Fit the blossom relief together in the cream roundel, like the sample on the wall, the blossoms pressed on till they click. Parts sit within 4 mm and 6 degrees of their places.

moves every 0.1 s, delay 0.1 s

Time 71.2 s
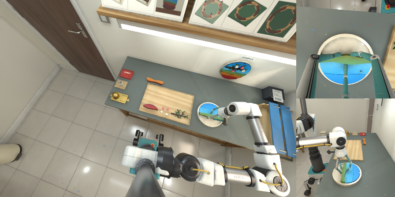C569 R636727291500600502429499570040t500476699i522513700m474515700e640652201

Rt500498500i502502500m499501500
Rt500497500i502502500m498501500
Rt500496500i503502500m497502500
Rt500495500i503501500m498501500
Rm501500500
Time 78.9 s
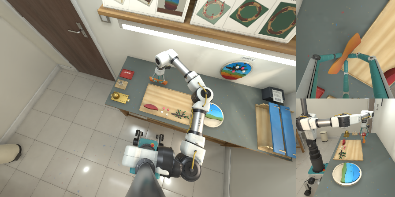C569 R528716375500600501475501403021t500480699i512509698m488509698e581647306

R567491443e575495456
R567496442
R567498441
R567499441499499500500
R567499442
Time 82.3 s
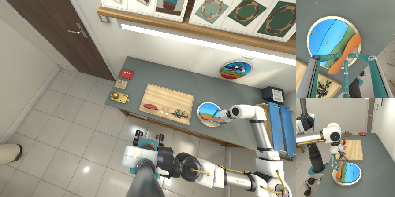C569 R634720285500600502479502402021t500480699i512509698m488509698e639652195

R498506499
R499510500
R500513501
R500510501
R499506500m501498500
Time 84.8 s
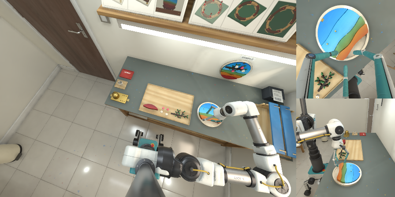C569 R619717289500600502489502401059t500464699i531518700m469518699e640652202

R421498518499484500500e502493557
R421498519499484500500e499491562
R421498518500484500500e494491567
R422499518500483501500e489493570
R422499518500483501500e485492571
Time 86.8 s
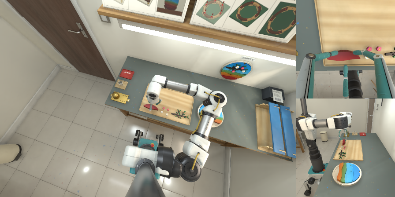C569 R510719318500600500566500425059t500464699i531518700m469518699e596645299

hold
hold
hold
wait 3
R499505500
R498510500
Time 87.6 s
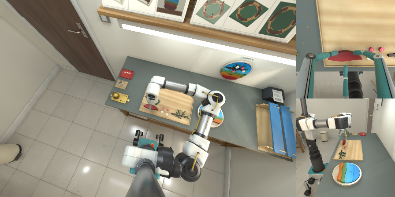C569 R509721318500600500566500425059t500464699i531518700m469518699e595646299

R498514500
R498513500t500502500i497499500m502499500
R499510499t500508500i493496500m507496500
R499506499t500502500i499499500m501500500
Rt500505499i493496498m506496499
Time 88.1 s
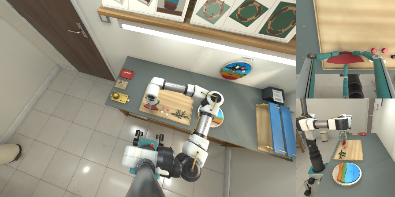C569 R508726318500600500566500425050t500469699i527516700m473516699e595648300

Rt500504499m506496499
Rt500505499i494497499
Rm506496499
Ri496499500
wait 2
R499489499
R501479498500501500500
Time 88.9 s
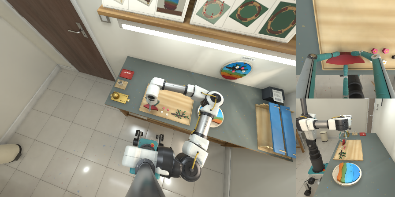C569 R508726318500600500566500425046t500470699i525513699m473515699e595649300

R508467496500506500500i496501499
R518461493500514500500
R533465489500524500500
R544473485500532500500
R552484482500537499500
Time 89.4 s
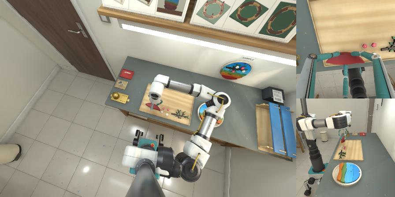C569 R515714316500600500553500415046t500471699i524514699m473516699e600643296

R555491481500540499500e549495458
R556496481499541499500e549497454
R556498480499542500500
R556499480499542500500
R556499481500542500500
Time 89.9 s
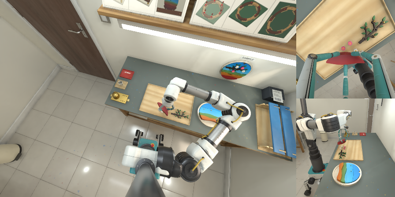C569 R537712309499600500501500400046t500471699i524514699m473516699e618641280

R556498481500541499500
R556498481500541499500
R556499480499541499500
R556499481499541499500
R556499481499541499500e526506434
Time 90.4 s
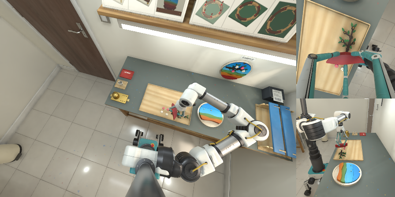C569 R559712301500600500446500416046t500471699i524514699m473516699e633643257

R556498481500541499500t500502500m507496498e522506432
R556498480500542499500
R556498480500542500500
R556499481500542500500
R556499481500541500500
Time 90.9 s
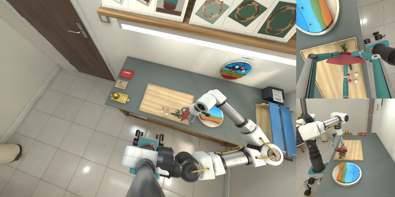C569 R582712294499600500409500459046t500471699i524514699m473516699e641646231

R556499481500541499500
R556499481499541499500
R556499481499541499500
R556499481499541499500
R556499481500542499500
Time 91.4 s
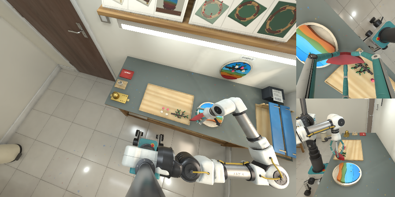C569 R604712286499600500401499514046t500471699i524514699m473516699e641651208

R555499481500541499500
R553502482500539499500e494508464
R548505483500535499500e494507470
R537509487500528499500e495507477
R526511490500520499500
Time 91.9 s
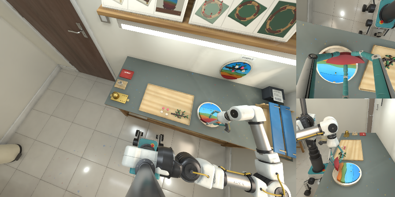C569 R627713278500600500425500566046t500471699i524514699m473516699e638654191

R514511494500511500500
R507509497
R502505499500502499500
hold
hold
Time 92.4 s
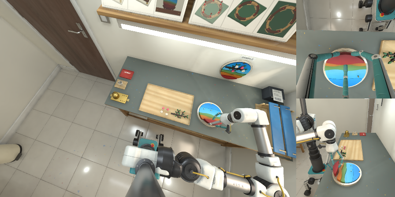C569 R631717277500600500432500573046t500471699i524514699m473516699e637654189

hold
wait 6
R498498500
hold
hold
R499499499501499500500
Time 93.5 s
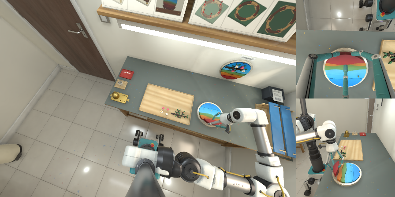C569 R631717277501600500432501573046t500471699i524514699m473516699e637654189

R499500499501498500500
R499503498
R498507499
R499510500500499500500
R499511501
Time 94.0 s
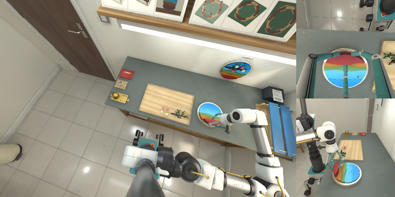C569 R631719277500600500431500572046t500471699i524514699m473516699e637654189

R499511501
R499511500
R499508500
Rt500501500i498501500m505497499
Ri499500500m502499500
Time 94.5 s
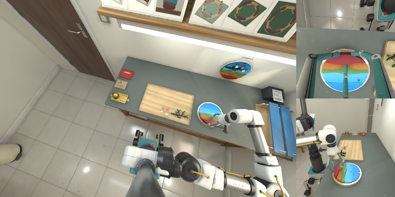C569 R631723278500600500430500572046t500471699i524514699m473516699e637654189

Rt500499500i501500500m499500500
R499498499i501501500m499501500
Rt500498500i502501500m499501500
Rt500497500i502502500m498501500
Ri502501500
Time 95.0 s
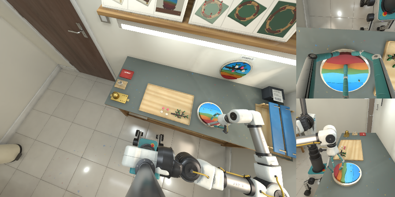C569 R631724278500600500430500572053t500467699i527516699m470517700e637654189

Ri502501500m499500500
Rt500499500i502501500
Rm501500500
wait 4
R498490500500499500500t500505500i496498500m505497500
R496483501500497500500t500510500i491495500m510494500
R489477505500488500500t500511500i490494500m510494500
R480478508500478500500t500506501i496497501m504497500
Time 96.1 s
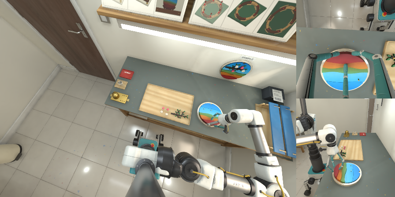C569 R631721278500600500429500570039t500474699i522513699m478513700e637654189

R469483513500466500500t500509498i489493497m512493496
R462489516499457500500t500501500i499499500m502499500
R458494519499451500500t500505499i494497499m505497499
R456496520500448500500t500518494i479489492m520489492
R455498520500448500500t500502500i497499500m503498500
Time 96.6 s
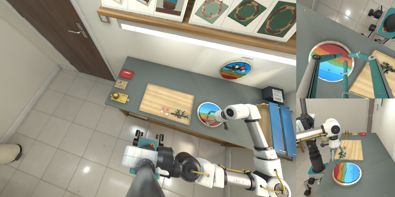C569 R619716284500600500404500527018t500484698i513507698m487507698e640652200

R455499520500448500500t500493503i508505504m492505504
R455499520500448500500i511507504
R455499520500448500500e502493539
R455499520500448501500e501491540
R455499520500448501500
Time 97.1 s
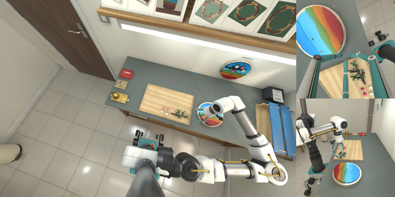C569 R602716293501600500410500456023t500482700i516509699m485509700e642650217

R456500520500447500500
R456502520500448500500
R458508518500451500500
R462515516500456501500
R471521512500467501500
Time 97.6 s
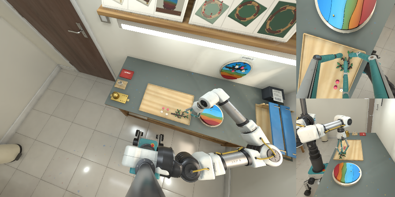C569 R586717300501600500454500411024t500482700i516510699m485509700e641647231

R481523508501478501500
R490519504501488500500
R495514501
hold
hold
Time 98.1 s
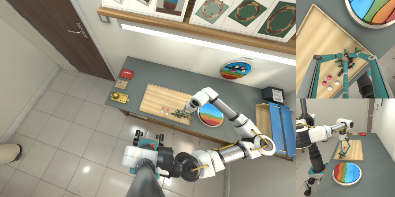C569 R579725304500600500485500401024t500482700i516510699m485509700e639649240

R499500499
hold
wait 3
R499504499
R499510499e501500497
R499514499
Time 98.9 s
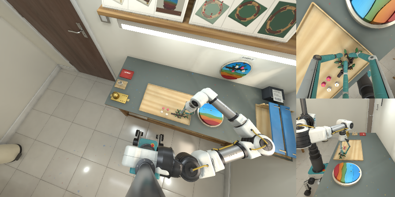C569 R579726304500600500485500401024t500482700i516510699m485509700e639650240

R499513499t500503500i498499500m503498500
R498510500t500505500i496497500m505497500
Rt500505500m505497500
R499502500t500505500i496497500m505497500
Rt500505500i496498500
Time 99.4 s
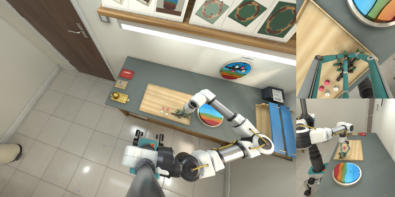C569 R579731304500600500485500401014t500487700i513507700m489506700e639650240

Rt500502499i497499499m503498498
Rt500507497i490495496m511494495
Rt500513494i483490492m519490491
Rt500515494i479488491m521489491
hold
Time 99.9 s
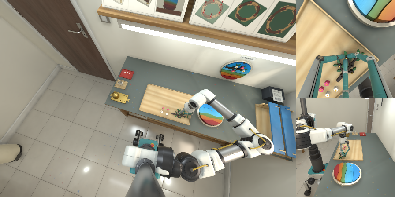C569 R579732304500600500485500401008t500491698i511506699m491505699e639650240

hold
R499488499t500513495i479489491
R502476500
R514463502
R530457504
R551462508500499500500
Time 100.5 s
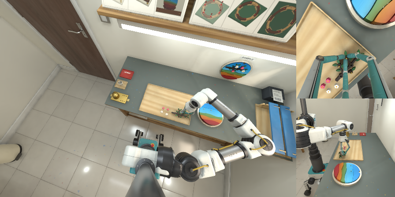C569 R580726304500600500485500401008t500491698i511506699m491504699e640649239

R568471511
R580483513
R585491514
R587497513i479488490m521491491
R587500514500499499500e502500485
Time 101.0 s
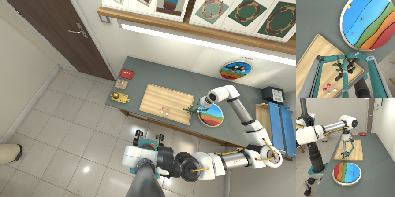C569 R606716308500600500486500401008t500491698i511506699m491504699e641649227

R584505513
R577509512
R560514509
R541517506
R522516503
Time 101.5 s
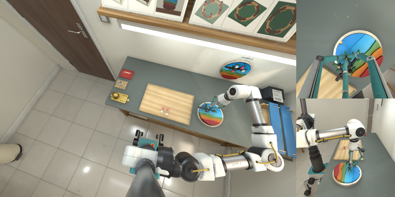C569 R640719313499600499487499401008t500491698i511506699m491504699e641649224

R510511501
R503506500
hold
hold
Rm521492491
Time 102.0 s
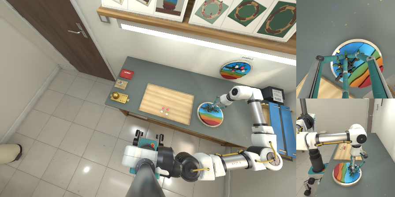C569 R644723314500600500487500401008t500491698i511506699m491504699e641650225

hold
hold
hold
R498499499499499500500
R498499500498498500500
R499500500497497501500
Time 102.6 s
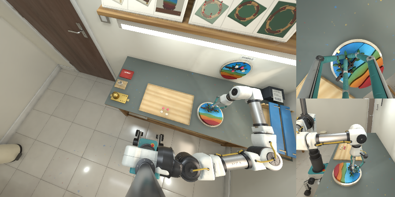C569 R644723314500600500487500401008t500492698i511506699m492505699e641650225

R499500501497497501500
R499500500497497501500
R498499500497498501500
hold
R499499500499499500500t500512496m521492491
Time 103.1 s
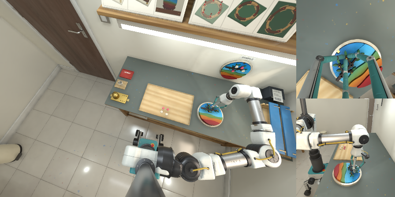C569 R644724314499600495491495401008t500492698i511506699m492505699e641650228

R499502499
R499505499
R499507499
R499507499
hold
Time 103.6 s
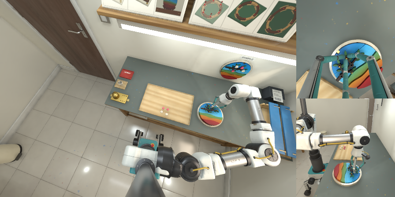C569 R644725314499600495492495400008t500491698i511506699m492505699e641650228

hold
hold
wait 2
R499496499
R499492499
R499490499
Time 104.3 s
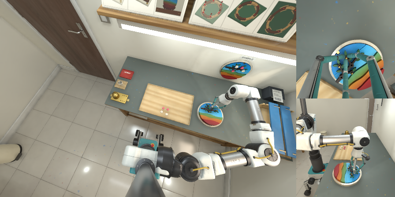C569 R644726314499600495492495400008t500491698i512506699m492505699e641651228

R498491499
R498494500
hold
R499497500
Rt500512496i477489490m521493492
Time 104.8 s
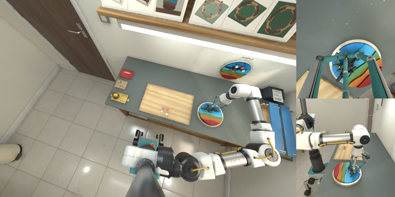C569 R644724314499600495492495400008t500491698i512506699m492505699e641650228

R499498499
hold
hold
R498499499500502499500
R498499499501503498500
R498499499501503498500
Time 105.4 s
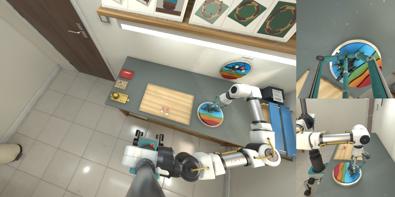C569 R644724314499600495491495401008t500492698i511507699m492505699e641650228

R498500499
R499502499500501499500
R499505499
R499506499
R498505499
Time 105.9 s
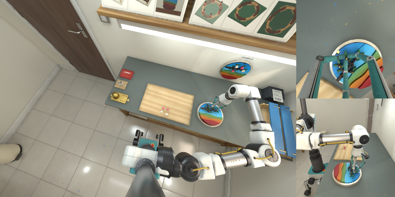C569 R644725314501600495489495401008t500492698i511507699m492505699e641650228

R498503499
hold
hold
Rt501511496i477488489m522492491
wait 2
Rt500505498i488494495m511496496
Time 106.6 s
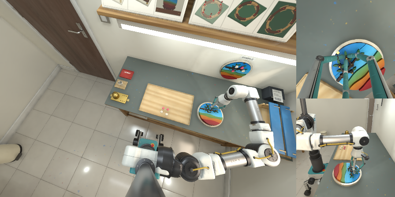C569 R644727314501600495489495401010t500491698i512507699m491506699e641651228

Rt500501500i500500501m500500501
Rt500499500i501500500m499500500
Rt500499500i501501500m499501500
Rt500498499i501501499m498501499
Rt500497500i502501500m498502500
Rt500496500i503501500m497502500
Rt500496501i501501500m496502500
Rt500497501
Rt500498501i499500500
